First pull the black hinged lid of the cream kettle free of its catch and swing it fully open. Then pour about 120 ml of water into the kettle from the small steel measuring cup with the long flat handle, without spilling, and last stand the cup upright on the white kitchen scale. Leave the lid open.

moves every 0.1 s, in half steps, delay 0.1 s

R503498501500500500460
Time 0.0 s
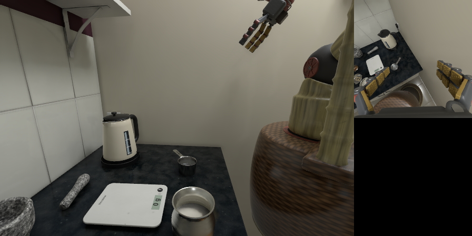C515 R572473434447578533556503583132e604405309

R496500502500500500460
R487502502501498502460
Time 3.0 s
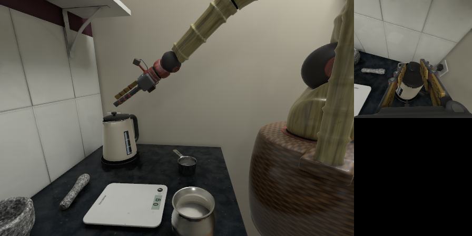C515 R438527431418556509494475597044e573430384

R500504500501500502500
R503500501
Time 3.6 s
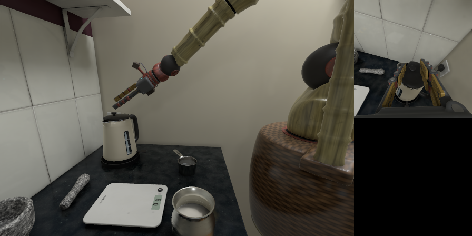C515 R437529431417555509494474596044e572432384

hold
R506492499
R508492498
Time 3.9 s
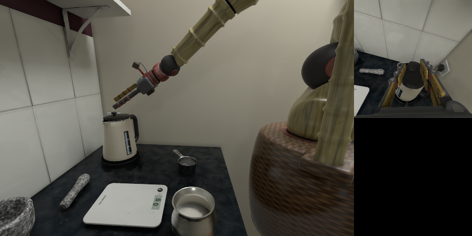C515 R437529431417555509494474596044e572432384

hold
hold
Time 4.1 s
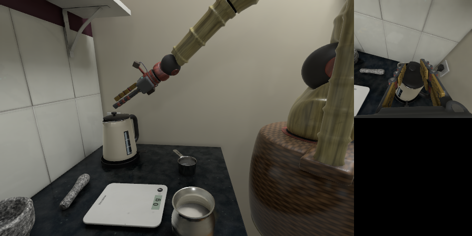C515 R438528431417555509494474596044e573431384

hold
R498504501e486502507
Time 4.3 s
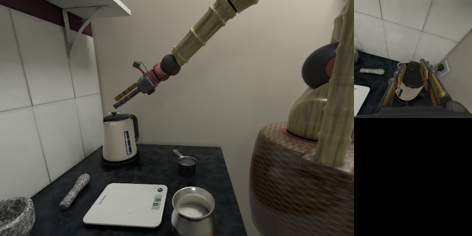C515 R438528431417555509494474596044e573432384

R496512502e478504510
R490524503e471512514
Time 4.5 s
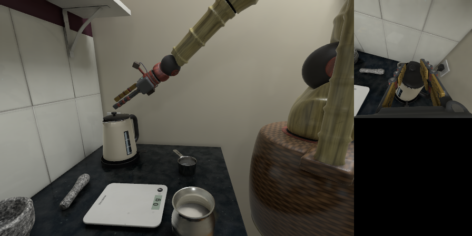C515 R437529431417555509494475597044e572432385

R485532505e467520514
R484532503e467522514
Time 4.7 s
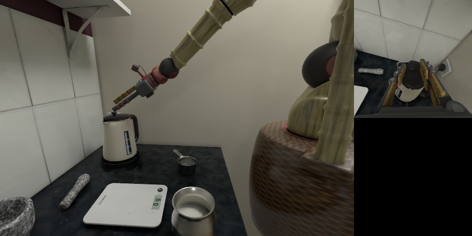C515 R436532431417556509494475596044e570432386

R487524504e470518512
R492512502e478512509
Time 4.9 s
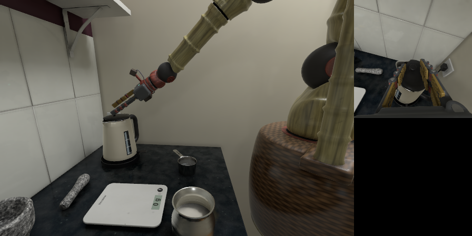C515 R433537432417556509493475596044e565435388

R498504501
R502498499
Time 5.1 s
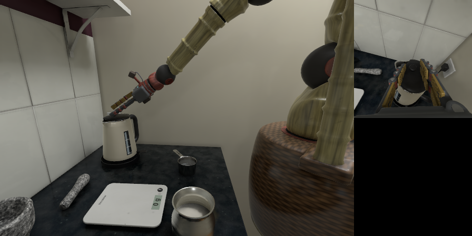C515 R432538432417555509494475596044e565436388

hold
hold
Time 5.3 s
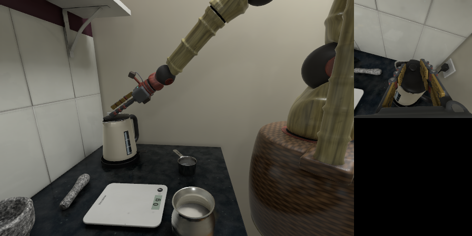C515 R432538432417555509494475596044e564436388

R504496498502500499500
hold
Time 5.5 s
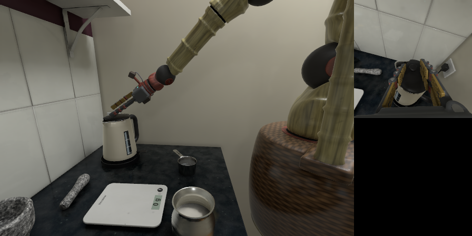C515 R432538432417555509494474596044e564436388

R504496500
hold
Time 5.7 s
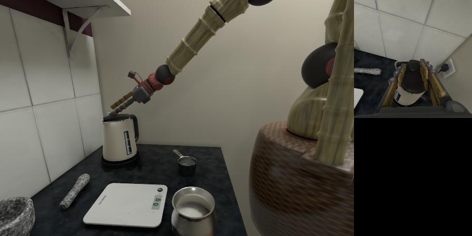C515 R432538432417556509493474596044e564436388

hold
hold
hold
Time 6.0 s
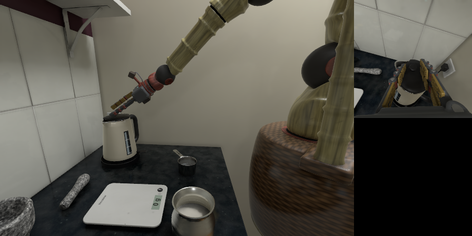C515 R432538432418556510493474596044e564436388

hold
R503498501500500500476
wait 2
